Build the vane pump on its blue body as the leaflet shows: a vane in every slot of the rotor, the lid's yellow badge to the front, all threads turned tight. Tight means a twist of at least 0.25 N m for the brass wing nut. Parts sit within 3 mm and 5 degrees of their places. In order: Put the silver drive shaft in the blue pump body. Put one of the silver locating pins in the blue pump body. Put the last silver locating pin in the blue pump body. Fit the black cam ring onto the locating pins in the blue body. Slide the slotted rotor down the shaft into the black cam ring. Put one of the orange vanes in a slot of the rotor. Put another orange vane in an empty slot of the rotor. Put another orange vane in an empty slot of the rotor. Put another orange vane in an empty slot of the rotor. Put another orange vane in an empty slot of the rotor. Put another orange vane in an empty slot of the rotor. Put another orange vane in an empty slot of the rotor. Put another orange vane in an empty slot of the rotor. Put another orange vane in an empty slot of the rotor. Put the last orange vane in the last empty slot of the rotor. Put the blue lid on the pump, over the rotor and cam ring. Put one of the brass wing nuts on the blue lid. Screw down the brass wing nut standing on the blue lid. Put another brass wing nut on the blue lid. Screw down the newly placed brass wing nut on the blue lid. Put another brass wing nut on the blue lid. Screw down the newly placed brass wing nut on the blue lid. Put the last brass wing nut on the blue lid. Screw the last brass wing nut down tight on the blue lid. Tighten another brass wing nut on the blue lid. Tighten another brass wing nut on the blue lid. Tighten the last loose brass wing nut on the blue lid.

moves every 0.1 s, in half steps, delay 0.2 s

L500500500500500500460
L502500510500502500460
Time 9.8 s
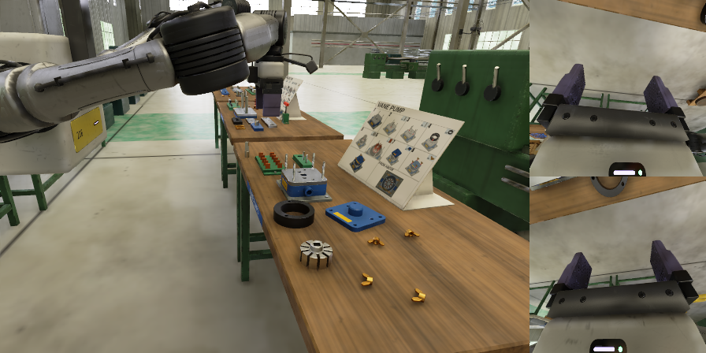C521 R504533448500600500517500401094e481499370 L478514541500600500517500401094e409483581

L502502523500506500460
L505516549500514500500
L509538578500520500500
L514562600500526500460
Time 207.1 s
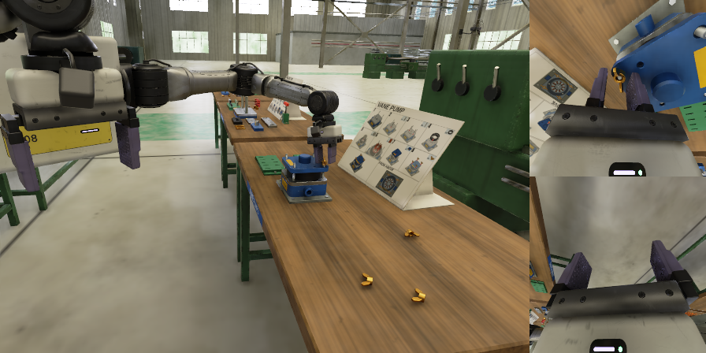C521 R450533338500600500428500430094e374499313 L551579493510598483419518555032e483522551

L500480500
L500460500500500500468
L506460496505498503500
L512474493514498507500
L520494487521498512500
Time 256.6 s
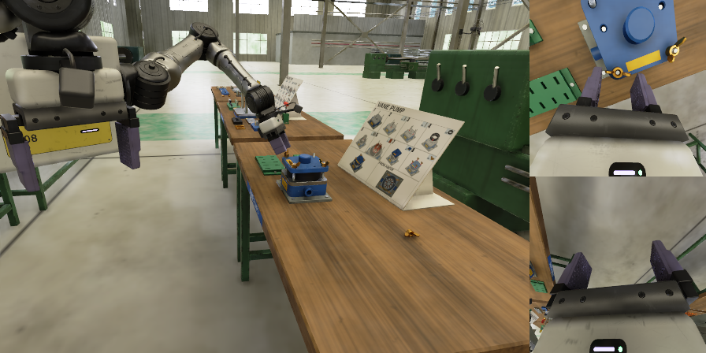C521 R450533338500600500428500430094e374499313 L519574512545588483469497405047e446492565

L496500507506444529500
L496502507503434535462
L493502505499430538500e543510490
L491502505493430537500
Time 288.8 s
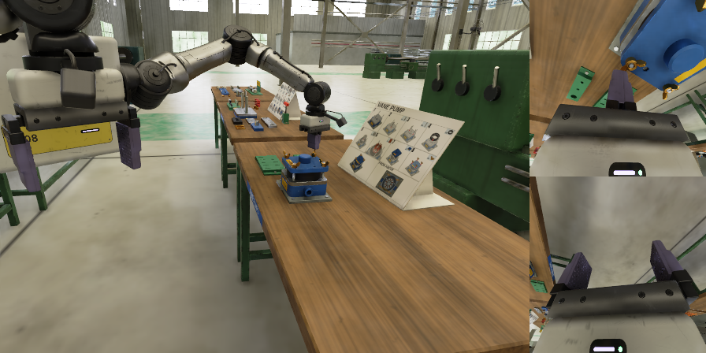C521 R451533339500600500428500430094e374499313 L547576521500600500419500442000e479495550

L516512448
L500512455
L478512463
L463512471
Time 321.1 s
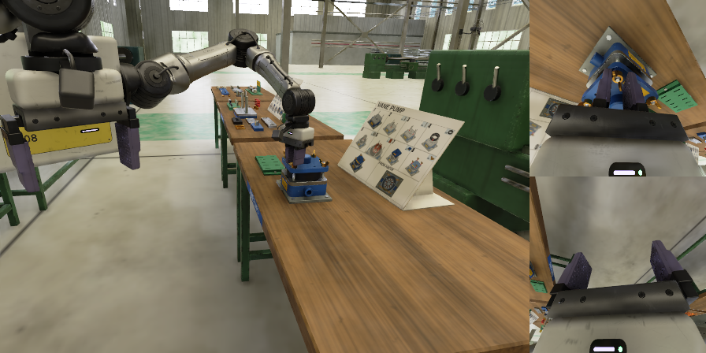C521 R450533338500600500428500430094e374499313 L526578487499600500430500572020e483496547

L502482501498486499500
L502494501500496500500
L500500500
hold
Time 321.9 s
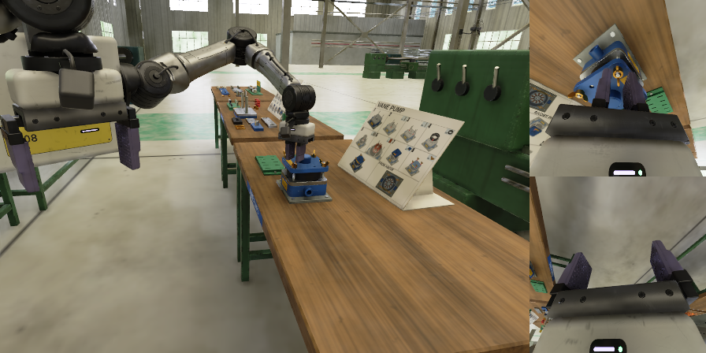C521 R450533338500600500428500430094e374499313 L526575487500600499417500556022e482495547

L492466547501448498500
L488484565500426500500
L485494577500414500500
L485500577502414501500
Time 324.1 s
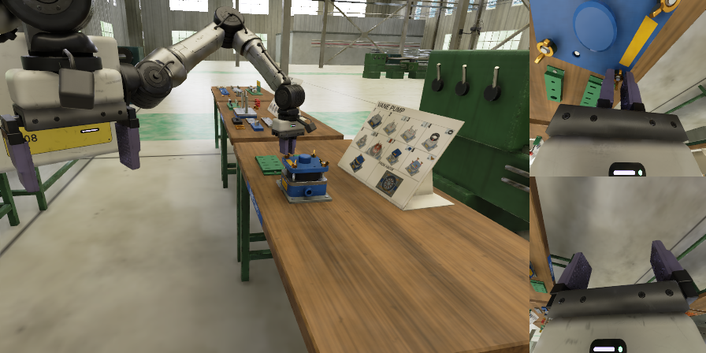C521 R450533338500600500428500430094e374499313 L522578511500600500411500454014e470481549

L500500500500602500500
L500500500500600500500
L500500500500598500500
L500500500500588500500
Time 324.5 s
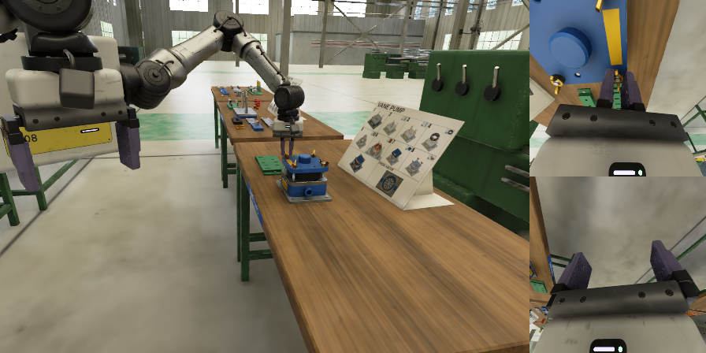C521 R450533338500600500428500430094e374499313 L522578511500600500401500517015e469484551

L500500500500574500500
L500500500500566500500
L500500500500564500500
L502500501500566500500
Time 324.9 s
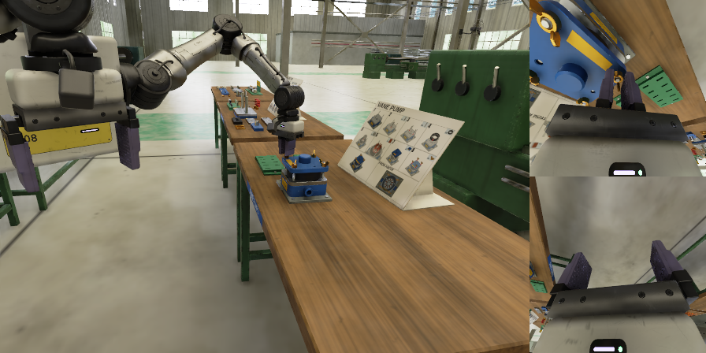C521 R450533338500600500428500430094e374499313 L522578511500600500432500573016e468486553

L502500501500562500500
L502500501500540500506
hold
hold
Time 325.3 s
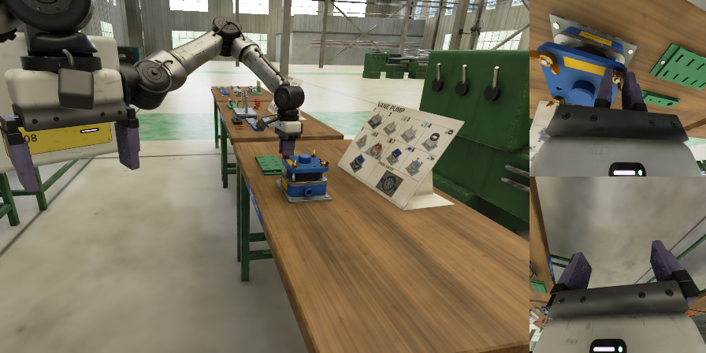C521 R450533338500600500428500430094e374499313 L522578511500600500472500596019e468488554

hold
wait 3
L502500501500500500500
hold
hold
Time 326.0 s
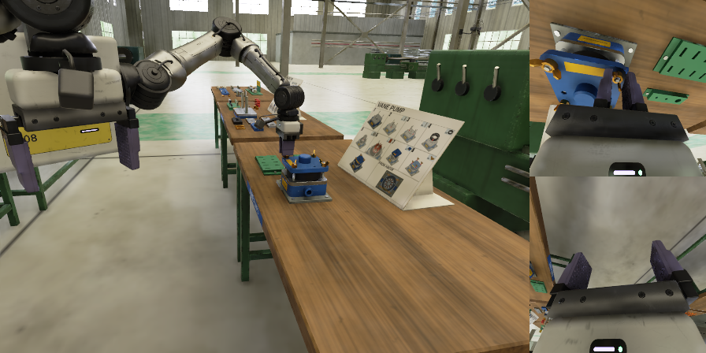C521 R450533338500600500428500430094e374499313 L521578511499600500477500597019e468488554

hold
L503500499499486497510
L503498499499468497500
L504490500501464498503
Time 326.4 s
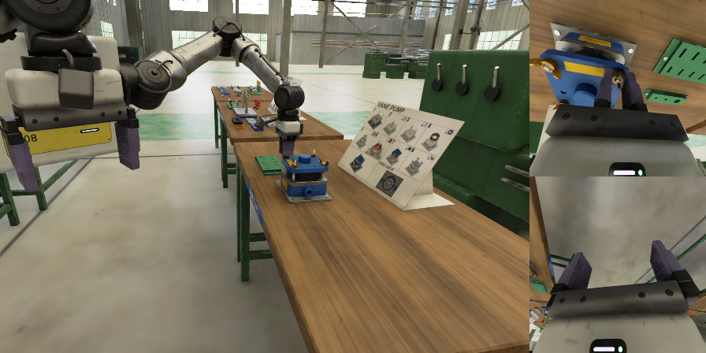C521 R450533338500600500428500430094e374499313 L521578511499600500475500597018e468488554

L503482499500472500500
L500486500500484500500
hold
hold
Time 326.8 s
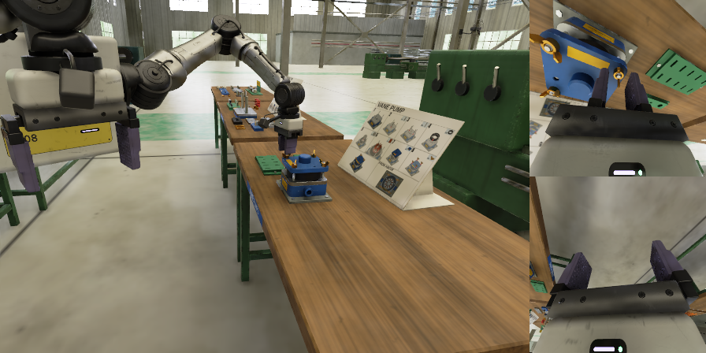C521 R450533338500600500428500430094e374499313 L522575511500600500453500588029e467486554

hold
hold
hold
L510486494500484500494
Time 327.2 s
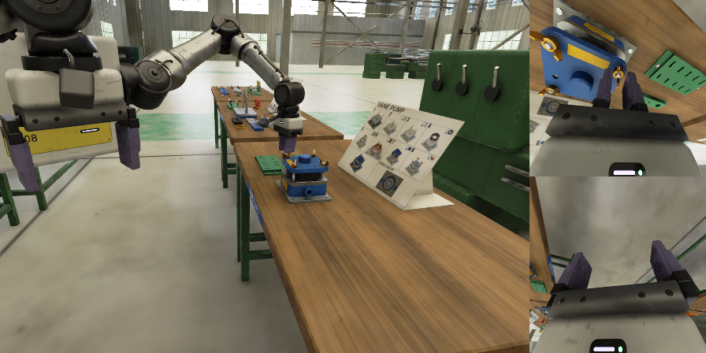C521 R450533338500600500428500430094e374499313 L522575511500600500453500588020e467486554

L523476485500464500500
L542484474500438500500
L556496463500414500500
L566500456500400500500
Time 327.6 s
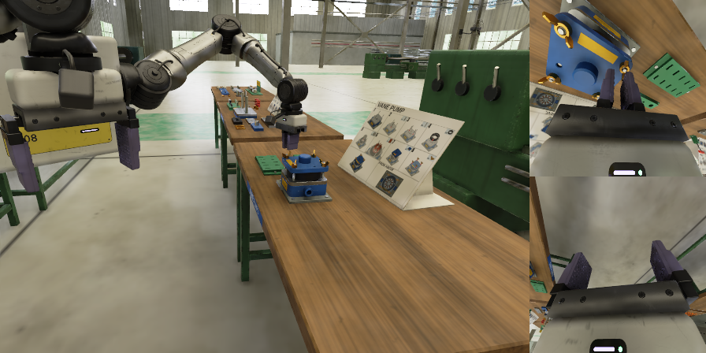C521 R450533338500600500428500430094e374499313 L525572509500600500437500578014e468486553

L569500454500394500500
L569500454500394500500
L566500456500398500500
L553502464500414500500
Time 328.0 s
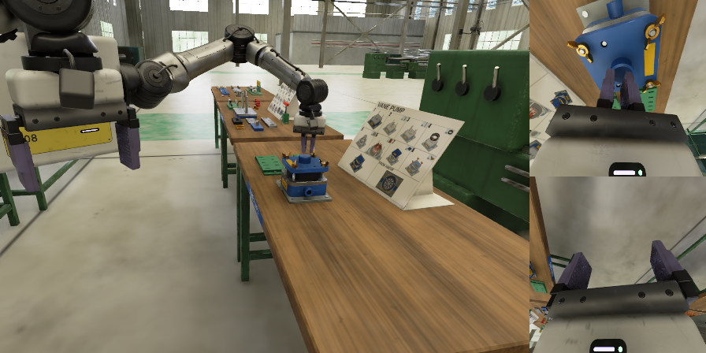C521 R450533338500600500428500430094e374499313 L540572499500600500401500514014e480493548

L537504474501436498500
L520512485501464498500
L509520495
L502514501
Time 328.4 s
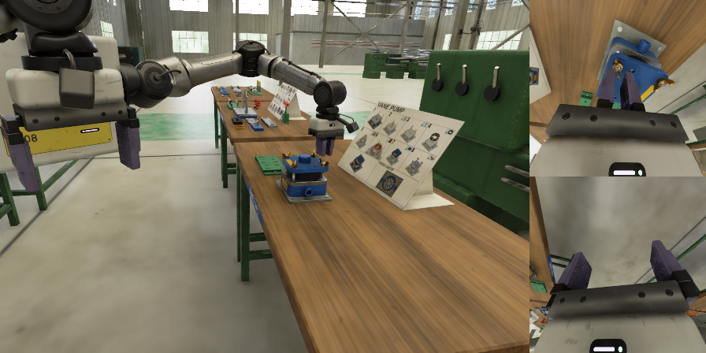C521 R450533338500600500428500430094e374499313 L550573492500600500409500458014e489504543

L500506500
L500500500
hold
hold
hold
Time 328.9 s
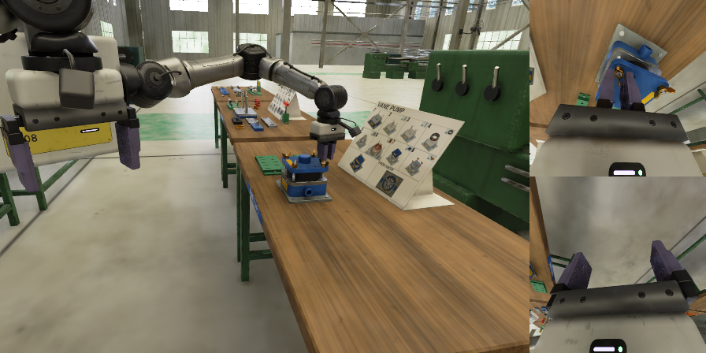C521 R450533338500600500428500430094e374499313 L550575492500600500410500456014e490507543

hold
L498506499498484499500
L498510499498468499500
L497514501500462500500
L498512499500470500500
L498508499500514500500
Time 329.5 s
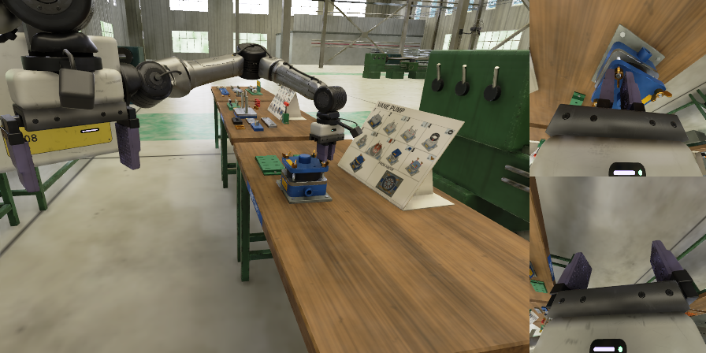C521 R450533338500600500428500430094e374499313 L550576492500600500416500446014e490507543

L498502499500558500500
L500500500500578500500
L500500500500582500500
L500500500500584500500
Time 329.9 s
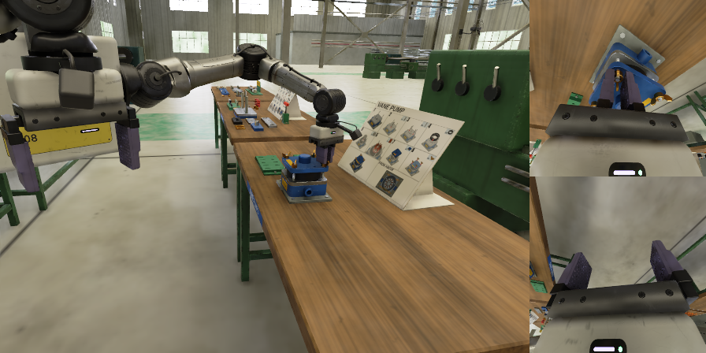C521 R450533338500600500428500430094e374499313 L550578492500600500412500453014e490507543

L500500500500584500500
L500500500500582500500
L500500500500580500500
L500500500500576500500
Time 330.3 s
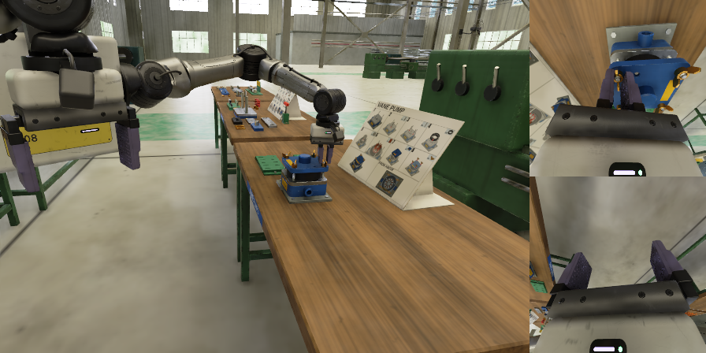C521 R450533338500600500428500430094e374499313 L550578492500600500401500513014e490508543

L498500499500570500500
L498500499500566500500
L498500499500566500500
L498500499500566500500
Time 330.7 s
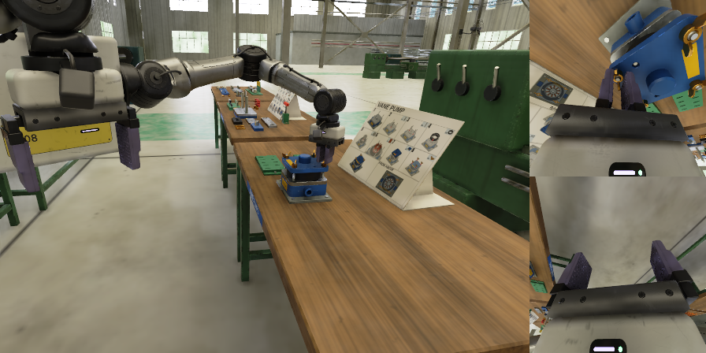C521 R450533338500600500428500430094e374499313 L550578492500600500423500564016e490508543

L498500499500562500500
L496500498499542502504
L496500498499518502504
hold
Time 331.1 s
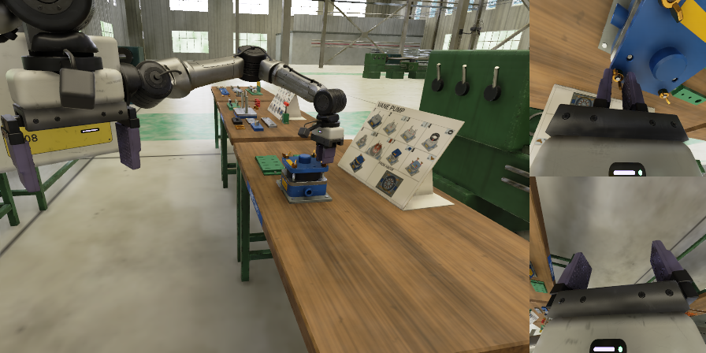C521 R450533338500600500428500430094e374499313 L550578492500600500463500593020e490509543

hold
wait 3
L498500499500500500500
hold
hold
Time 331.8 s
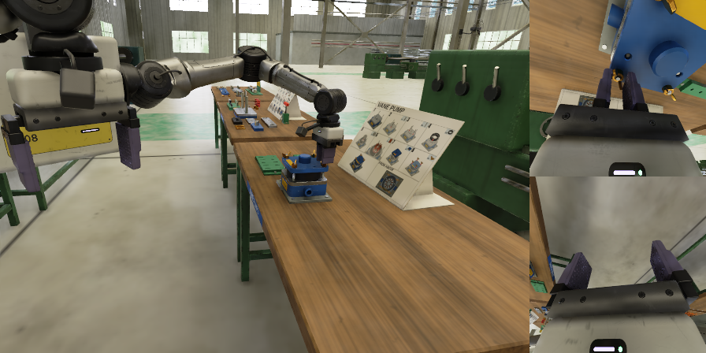C521 R450533338500600500428500430094e374499313 L550578492500600500465500594020e490509543

hold
L500500500500500500500
hold
hold
hold
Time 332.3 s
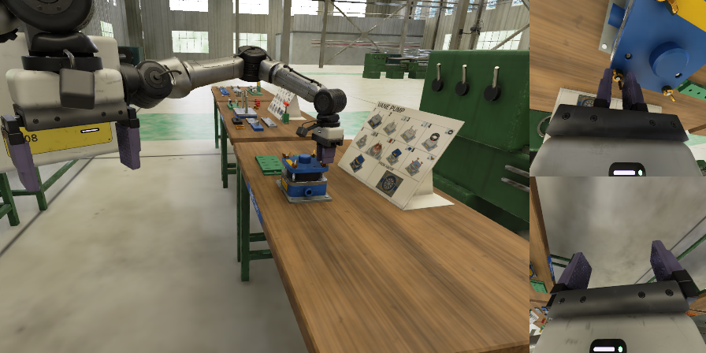C521 R450533338500600500428500430094e374499313 L550578492500600500463500593019e490509543

L496500498499492502510
L496498498499474502500
L495490497500468500504
L496482498500474500500
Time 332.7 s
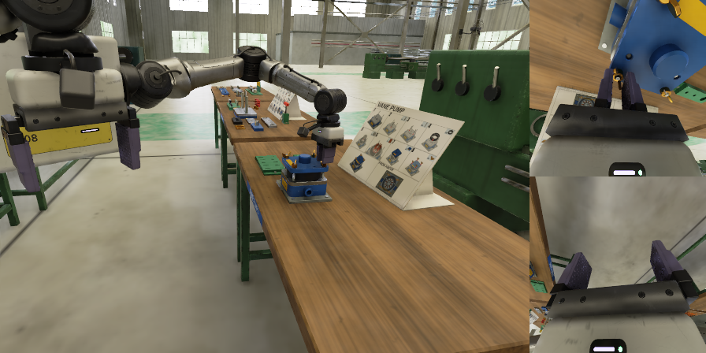C521 R450533338500600500428500430094e374499313 L551578492500600499456500590017e490509543

L498484499500486500500
hold
hold
hold
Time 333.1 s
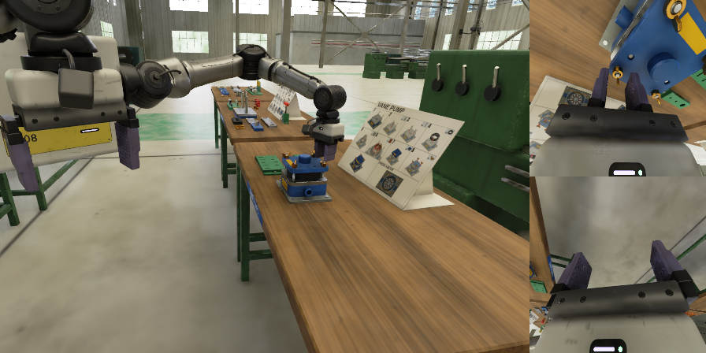C521 R450533338500600500428500430094e374499313 L550575492500600500442500582022e490507543

hold
hold
L500490500500500500538
L500478500
L500456500
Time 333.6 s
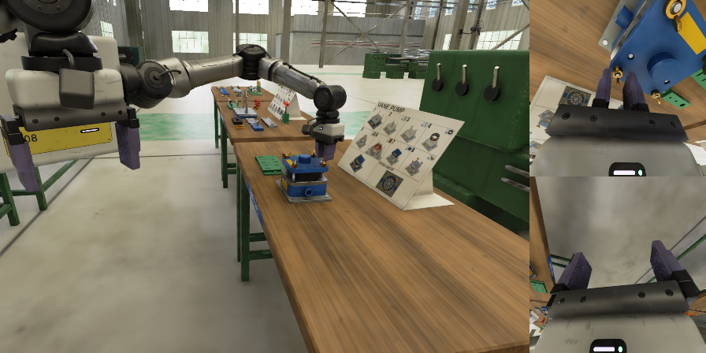C521 R450533338500600500428500430094e374499313 L550575492500600500443500582022e490507543

L500438500
L494424499
L483418498
L464418496
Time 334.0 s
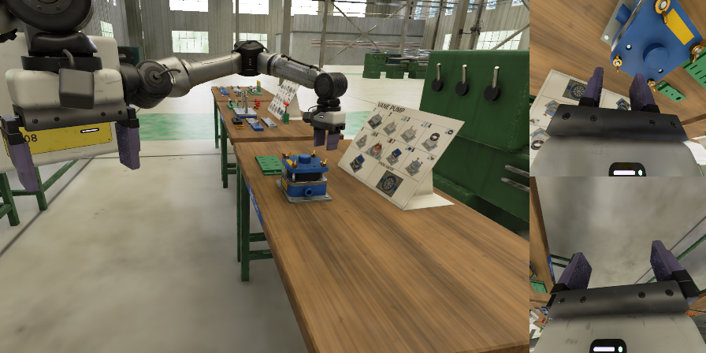C521 R450533338500600500428500430094e374499313 L550564492500600500443501582048e488504544

L449424495
L440442495
L441460493
L456478494
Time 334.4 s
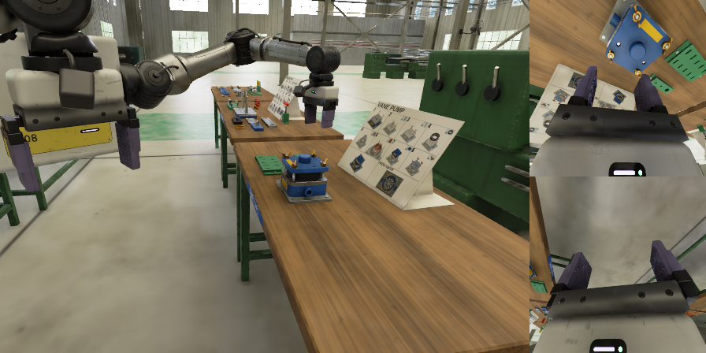C521 R450533338500600500428500430094e374499313 L541547491501600500443501582060e483496547

L472488498
L487494498
L496498500
hold
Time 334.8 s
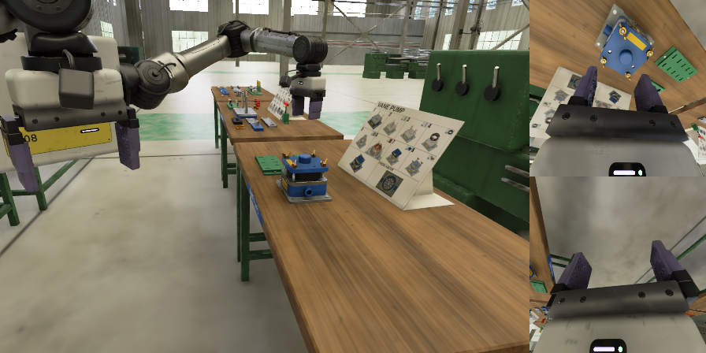C521 R450533338500600500428500430094e374499313 L533543490501600500443501582060e476490549

hold
hold
hold
hold
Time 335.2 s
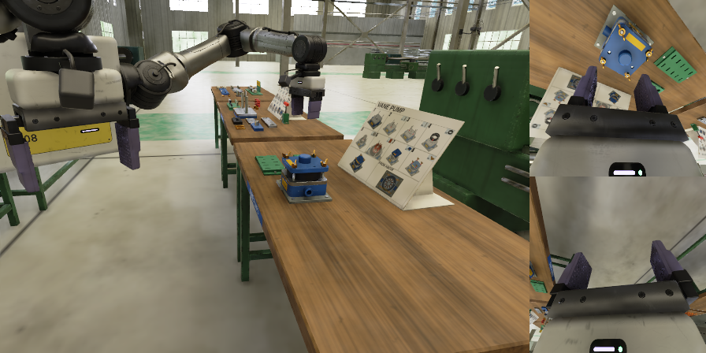C521 R450533338500600500428500430094e374499313 L532543490500600500443500582060e476489549

hold
hold
hold
hold
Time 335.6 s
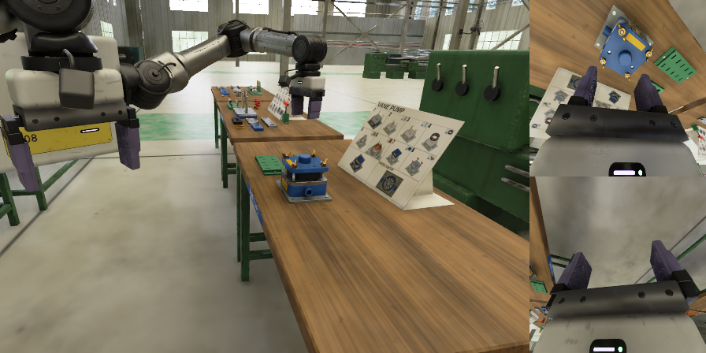C521 R450533338500600500428500430094e374499313 L532543490500600500443500582060e476489549

done
